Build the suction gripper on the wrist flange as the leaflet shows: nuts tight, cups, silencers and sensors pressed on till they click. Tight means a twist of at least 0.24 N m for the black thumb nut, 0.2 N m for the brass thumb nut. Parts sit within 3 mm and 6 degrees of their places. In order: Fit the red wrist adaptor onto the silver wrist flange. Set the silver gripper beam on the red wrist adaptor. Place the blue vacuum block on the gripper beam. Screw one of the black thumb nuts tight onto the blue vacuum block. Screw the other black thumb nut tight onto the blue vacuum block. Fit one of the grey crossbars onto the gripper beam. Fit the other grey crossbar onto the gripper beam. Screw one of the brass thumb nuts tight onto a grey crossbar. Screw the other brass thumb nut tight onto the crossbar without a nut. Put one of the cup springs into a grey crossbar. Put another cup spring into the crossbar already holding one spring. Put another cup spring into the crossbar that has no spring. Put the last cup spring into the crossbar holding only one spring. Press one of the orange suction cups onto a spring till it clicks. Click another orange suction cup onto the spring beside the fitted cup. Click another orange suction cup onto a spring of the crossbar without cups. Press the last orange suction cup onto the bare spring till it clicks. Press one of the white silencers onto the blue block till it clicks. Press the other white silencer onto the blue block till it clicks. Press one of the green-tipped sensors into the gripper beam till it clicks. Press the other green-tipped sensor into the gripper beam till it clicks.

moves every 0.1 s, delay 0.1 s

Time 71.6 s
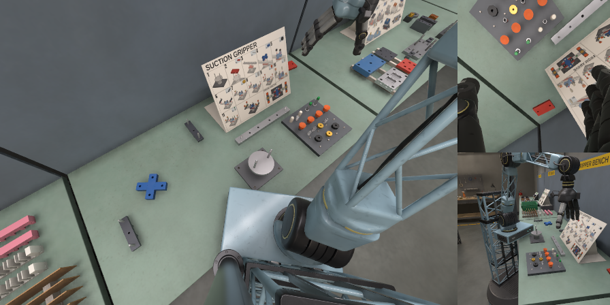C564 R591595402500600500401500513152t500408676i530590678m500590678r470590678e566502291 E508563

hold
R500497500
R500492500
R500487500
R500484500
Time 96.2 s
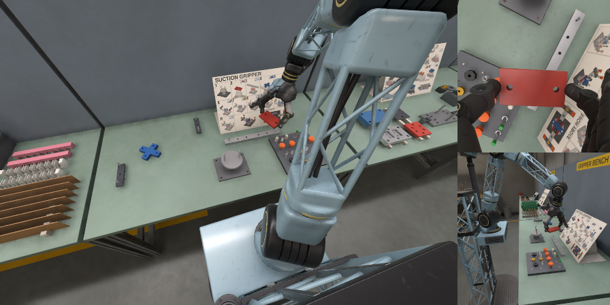C554 R547639399480597485434498575093t500440675i530606672m500556678r470606672e548507315 E483554

R455500465499469500500
R455500464499468500500
R455500464499468500500
R455500464499469500500
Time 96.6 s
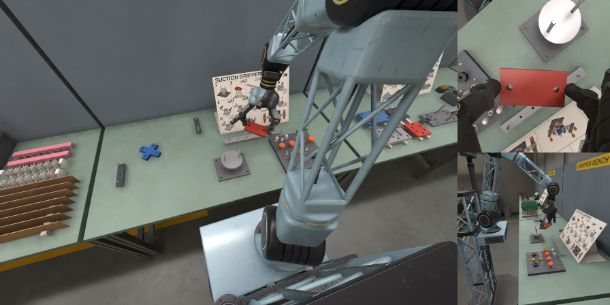C554 R528639383490597478407499538093t500440675i530606672m500556678r470606672e542504307 E483554

R455500464499469501500
R456500464499469501500
R462501469500471500500
R470504475500475500500
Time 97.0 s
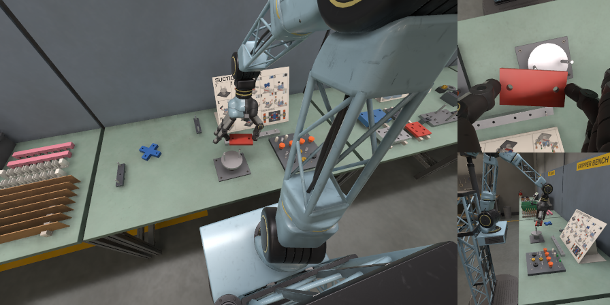C554 R510640368501597475400499493093t500440675i530606672m500556678r470606672e537502299 E483554

R479511483499484501500
R487520490499493501500
R493519495
R498510498
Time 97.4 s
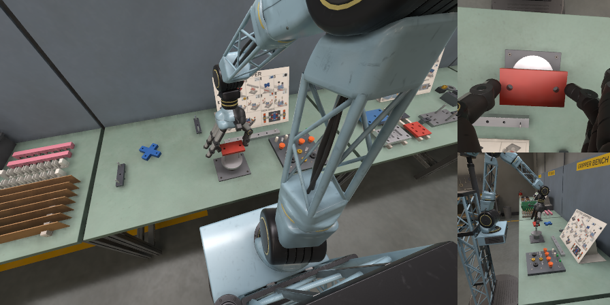C554 R502646362506597475404499473093t500440675i530606672m500556678r470606672e534502299 E483554

R500502499
hold
hold
R500499501
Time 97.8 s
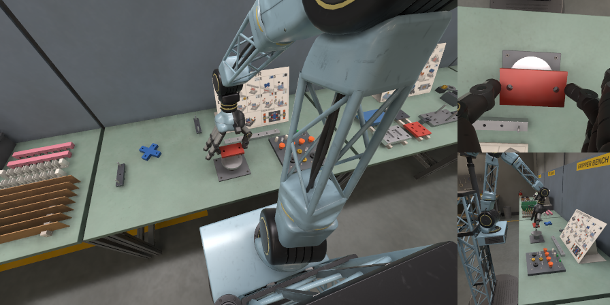C554 R502647361505597475404498473093t500440675i530606672m500556678r470606672e534502301 E483554

hold
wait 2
R501499500501500500500
R502500500
R501502500501500500500
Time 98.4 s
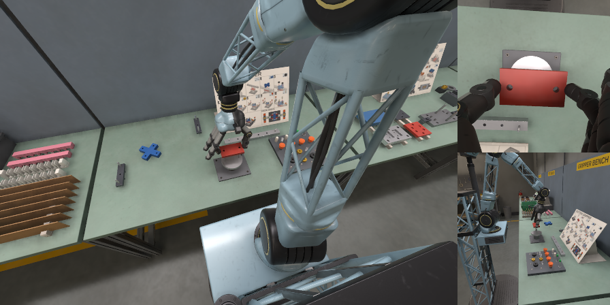C554 R502647362505597476404498473093t500440675i530606672m500556678r470606672e534502300 E483554

R500504501
R500505500
R501506500
R500506500
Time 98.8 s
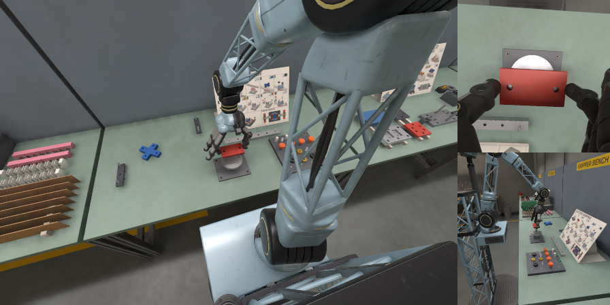C554 R502649362505597476404499473093t500440675i530606672m500556678r470606672e534502301 E483554

R500505500
R500505500
R500505500
R500506500
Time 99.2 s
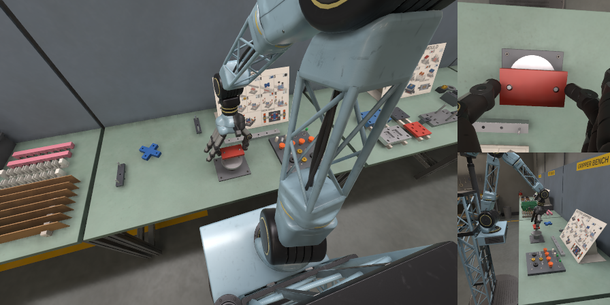C554 R502651362505597476404499473093t500440675i530606672m500556678r470606672e534503303 E483554

R500505500
R500505500
R500505500
R500505500
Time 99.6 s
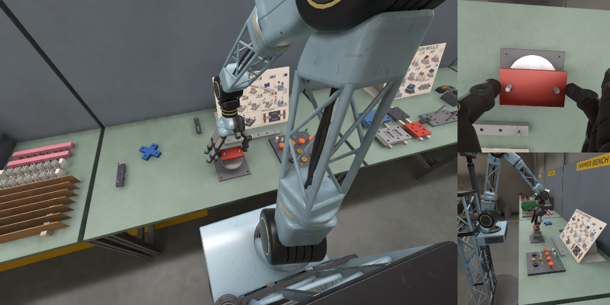C554 R502654362505597476404499473093t500440675i530606672m500556678r470606672e534503305 E483554

R500505500
R500505500
R500505500
R500505500
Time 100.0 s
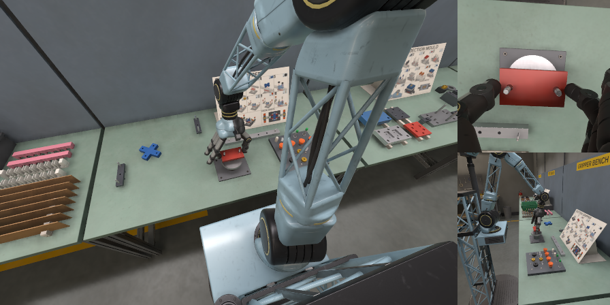C554 R502656362505597476404499473093t500440675i530606672m500556678r470606672e533504307 E483554

R500505500
R500505500
R500505500
R500505500
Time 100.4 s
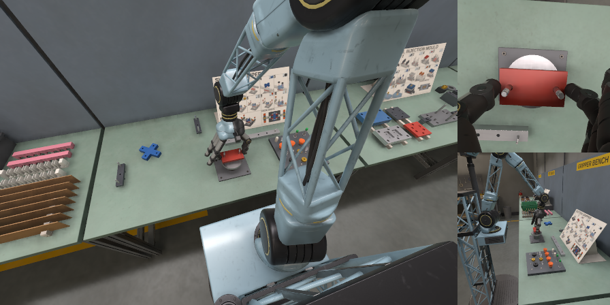C554 R502658362505597476404499473093t500440675i530606672m500556678r470606672e533505309 E483554

R500505500
R500505500
R500505500
R500506500
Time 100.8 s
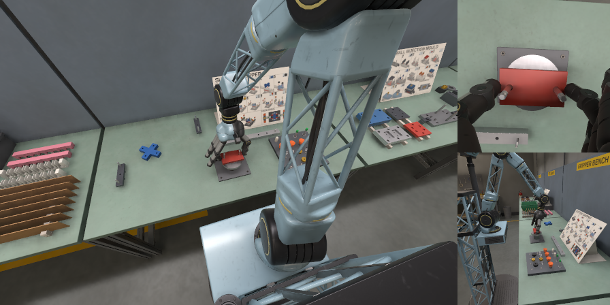C554 R502661362505597476404499473093t500440675i530606672m500556678r470606672e533505312 E483554

R500506500
R500505500
R500504500
R500503500
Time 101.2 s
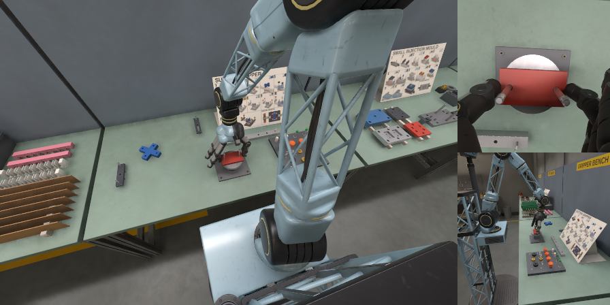C554 R502663362505597476404499473093t500440675i530606672m500556678r470606672e533506314 E483554

hold
hold
Rt500522500i500502499m500473500r500502499
Rt500513503i500499500m500478500r500499500
Rt500492505i500495502m500503504r500495502
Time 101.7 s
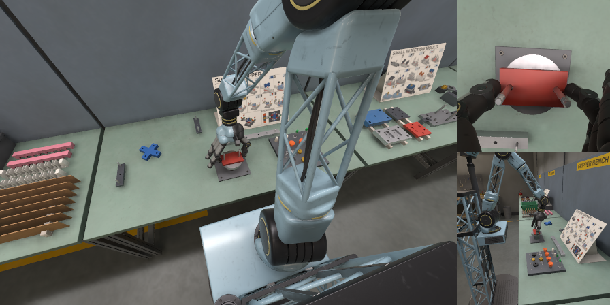C554 R502664362505597476404499473093t500440676i530607671m500557678r470607671e532506314 E483554

Rt500476503i500489505m500522503r500489505
Rt500470498i500489505m500531499r500489505
Rt500476496i500490504m500523497r500490504
Rm500514496
